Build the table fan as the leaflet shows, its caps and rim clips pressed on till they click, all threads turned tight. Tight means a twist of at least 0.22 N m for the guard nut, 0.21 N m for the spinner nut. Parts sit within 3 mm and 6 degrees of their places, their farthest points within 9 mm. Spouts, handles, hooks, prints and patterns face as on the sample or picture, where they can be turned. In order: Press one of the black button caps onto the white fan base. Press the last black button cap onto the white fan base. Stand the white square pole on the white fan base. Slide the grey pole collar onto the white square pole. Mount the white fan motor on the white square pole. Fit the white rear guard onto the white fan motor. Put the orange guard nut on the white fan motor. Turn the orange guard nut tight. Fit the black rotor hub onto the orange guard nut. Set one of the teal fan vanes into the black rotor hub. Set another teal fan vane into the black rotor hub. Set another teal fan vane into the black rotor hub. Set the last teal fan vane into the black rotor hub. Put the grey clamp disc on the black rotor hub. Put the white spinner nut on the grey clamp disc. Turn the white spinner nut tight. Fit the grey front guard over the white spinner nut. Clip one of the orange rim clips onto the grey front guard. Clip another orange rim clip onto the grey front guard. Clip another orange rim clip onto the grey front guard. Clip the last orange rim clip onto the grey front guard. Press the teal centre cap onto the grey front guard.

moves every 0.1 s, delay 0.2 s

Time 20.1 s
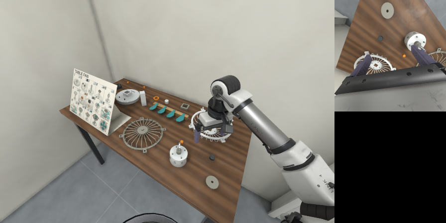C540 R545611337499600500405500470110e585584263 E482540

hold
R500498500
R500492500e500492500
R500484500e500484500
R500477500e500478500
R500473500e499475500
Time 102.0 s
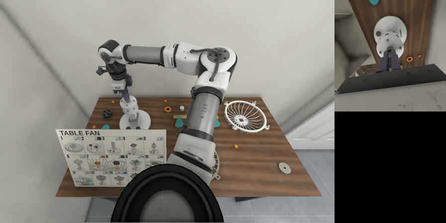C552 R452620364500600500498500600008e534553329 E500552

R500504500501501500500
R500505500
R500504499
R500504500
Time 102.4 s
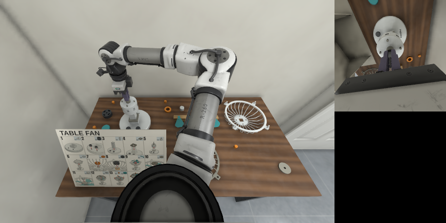C552 R452622364500600500499500600008e534554329 E500552

R500505500
R500505500
R500506500
R501507500
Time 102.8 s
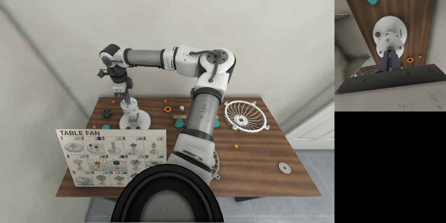C552 R452624364500600500499500600008e534555330 E500552

R501508500
R500508500
R500507500
R500507500
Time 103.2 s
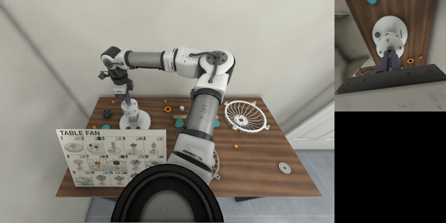C552 R452626364500600500499500600008e534556330 E500552

R500508500
R500508500
R500508500
hold
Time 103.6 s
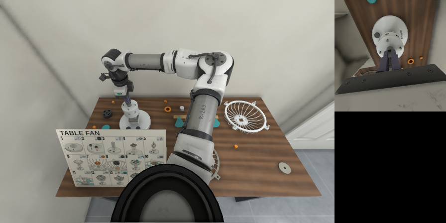C552 R452628364500600500499500600008e534557330 E500552

R500500501
hold
hold
hold
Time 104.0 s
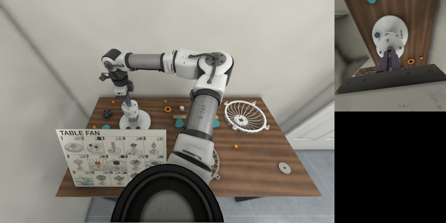C552 R452627364500600500499500600008e534557330 E500552

hold
R500500500
R500499500500500500500
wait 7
R500500500500500500520
hold
hold
hold
hold
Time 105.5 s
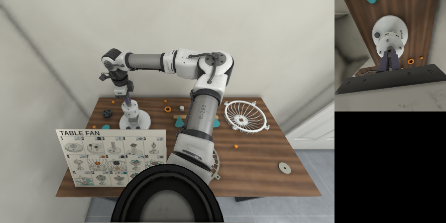C552 R452628364500600500499500600013e534557330 E500552

hold
hold
R501493500
R502483499
R511482498
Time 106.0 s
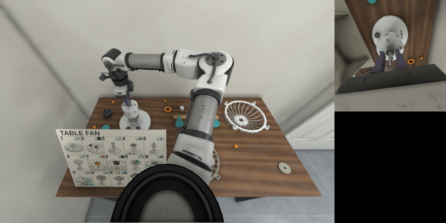C552 R452627364500600500499500600028e534556330 E500552

R523491497
R538502496500502500500
R549508494500503500500
R556511493500504500500
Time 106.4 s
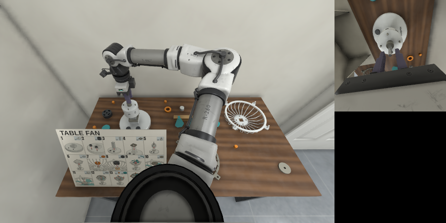C552 R460622363500600500500500600028e542554326 E500552

R558512493500505500500
R558513493500507500500
R558513493500507499500
R558513493499507499500
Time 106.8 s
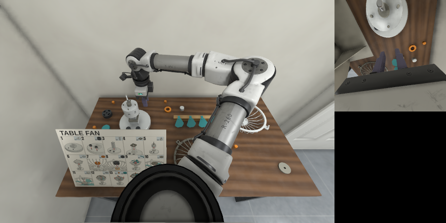C552 R481626361500600501505499600028e560555314 E500552

R557513493499507500500
R557513493500507500500
R558513493500508500500
R558512493500508500500
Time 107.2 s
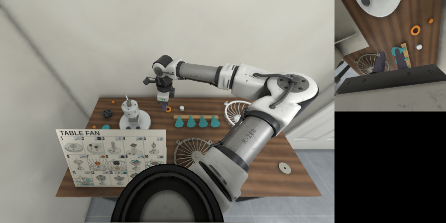C552 R504632358500600500515500599028e573557299 E500552

R557512494500507500500
R557512494500507500500
R558513493499507500500
R558512493500507500500
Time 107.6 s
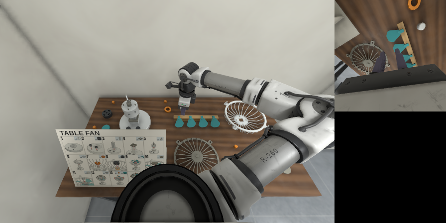C552 R531638355500600501527500596028e583559283 E500552

R557512493500507499500
R557512493500508499500
R557512494500508500500
R558513494500507500500
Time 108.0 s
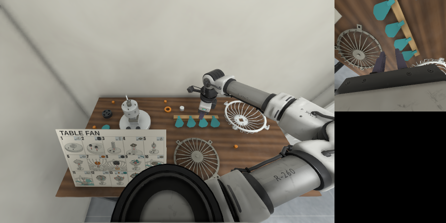C552 R554643352500600500537500593028e587562271 E500552

R558512494500507500500
R558512493500507499500
R557513493500506499500
R556515494500505500500
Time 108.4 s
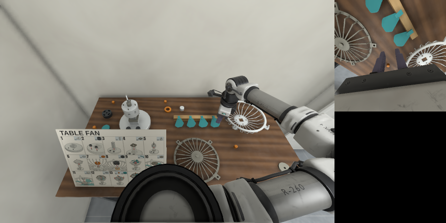C552 R575647349500600500545500589028e590565263 E500552

R555518494
R547517495500502500500
R536514496
R521509498
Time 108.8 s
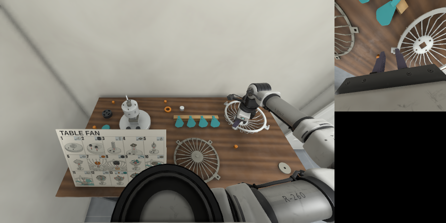C552 R598654346499600499550501586028e591571260 E500552

R509504499501500499500
hold
hold
hold
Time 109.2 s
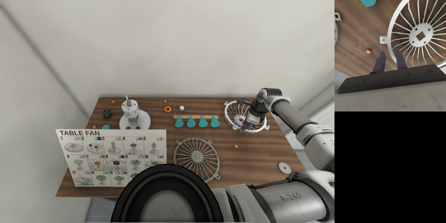C552 R606657346500600500551500586028e591573260 E500552

R499511501
R499522501500499500500
R499524500
R500517500500499500500
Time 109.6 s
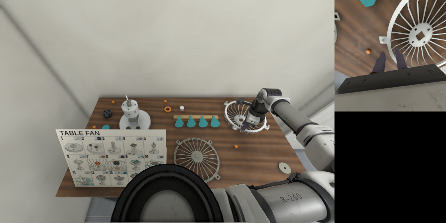C552 R606660346500600500551500586028e591575261 E500552

R500509500
hold
R500500500
R500500500500500500472
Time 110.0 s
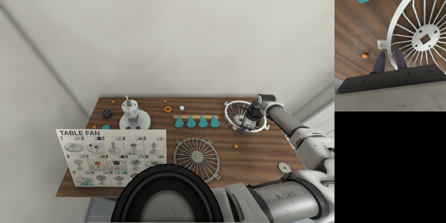C552 R605666346500600500550500587028e591578262 E500552

hold
R500500500
hold
hold
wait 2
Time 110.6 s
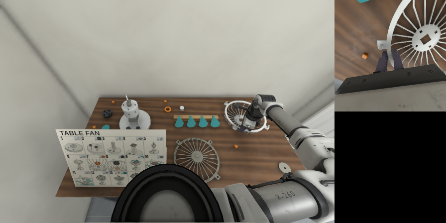C552 R605666346500600500550500587010e591578262 E500552

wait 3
R498488500
R493475500
R479467499
R465468498
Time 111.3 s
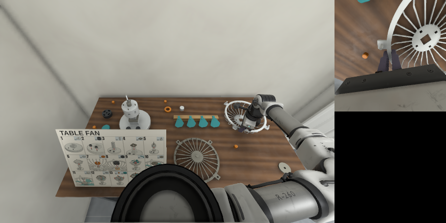C552 R605663346500600500550500587010e591575261 E500552

R454469498e499480494
R449471498e499483494
R446473498e498483499
R446474498
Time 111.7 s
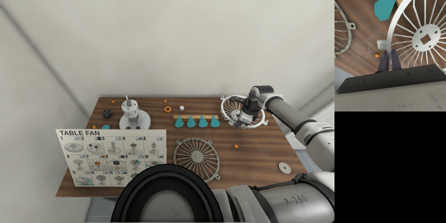C552 R590650345500600500550500587010e591566258 E500552

R445477497
R445477498
R444477498500499500500
R444477498
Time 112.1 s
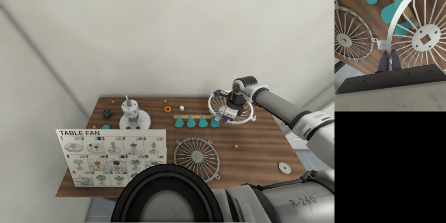C552 R565639344500600500550500587010e589559260 E500552

R444477498
R445477498
R445477498
R445478498
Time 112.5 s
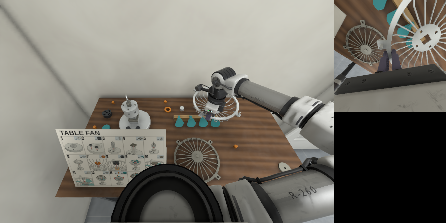C552 R545630344500600500549500587010e586552267 E500552

R444477498e490496529
R444477498e490504533
R445477498500499500500e486500535
R445478498e481493537
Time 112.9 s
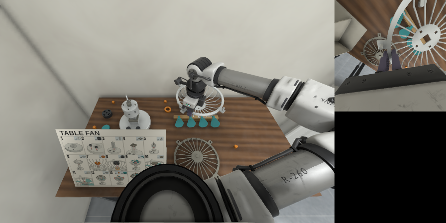C552 R522621343500600500550500587010e582549279 E500552

R445477498e480500540
R445477498e476499541
R445478499e471495540
R444478498e468500542
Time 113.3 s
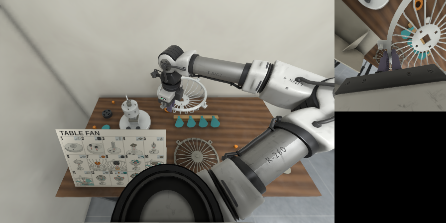C552 R497610342500600500549500587010e573548295 E500552

R444478498e464500541
R444479498
R443482499
R442486498501499500500e453501536
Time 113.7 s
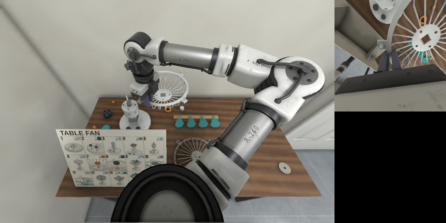C552 R477602341500600499549501587010e558546311 E500552

R441492498e451507535
R442497498e450502529
R449500498e455495520
R460504498e463499515
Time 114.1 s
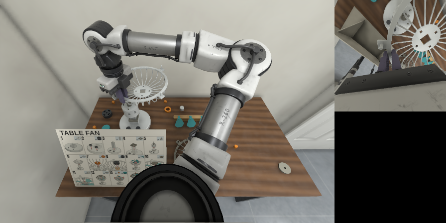C552 R450597340500600499548501588010e537545324 E500552

R476519500501500501500e480507510
R490534501
R498538501
R500532500
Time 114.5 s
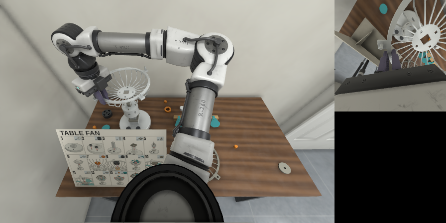C552 R438603340500600500548500588010e528548330 E500552

R500519500
hold
R501500500
hold
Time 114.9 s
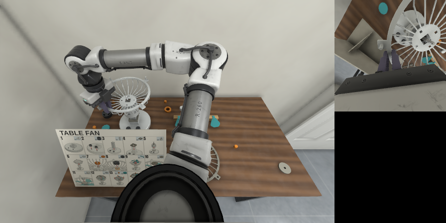C552 R438614340500600500548501588010e528552331 E500552

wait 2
R500500500
R499503500
R499505500
R499505500
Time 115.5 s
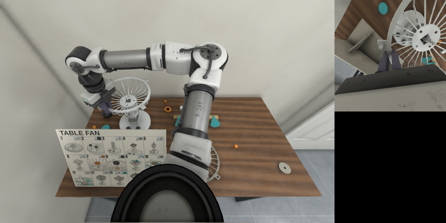C552 R438614340500600500548501588010e528552331 E500552

R500505500
R500505500
R500505500
R500505500
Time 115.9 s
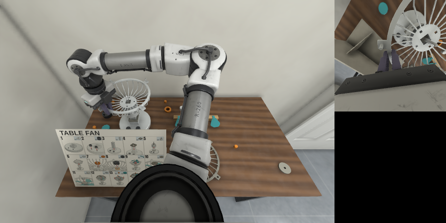C552 R438616340500600500548501588010e527553331 E500552

R500505500
R501505500
R500505500
R500505500
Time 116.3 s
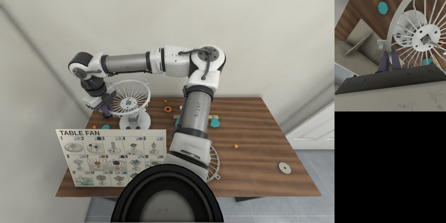C552 R438619340500600500548501588010e527554332 E500552

R500505500
R500505500
R500504501
hold
